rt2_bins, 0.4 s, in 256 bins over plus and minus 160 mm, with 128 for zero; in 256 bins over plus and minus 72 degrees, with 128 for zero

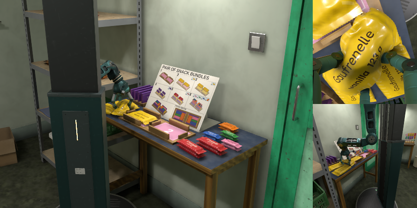R 300 -141 43, 8 0 -100, 25 97 1, 55, tips 0 -43 153, 29 17 152, -26 15 153. Base. Camera -1532 -385 730, 94 2 -34, 2 -100 1

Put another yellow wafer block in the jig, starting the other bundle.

0 129 128 146 129 135 126 165 128 128 128 128 128 128 128 128 128 128 128 128
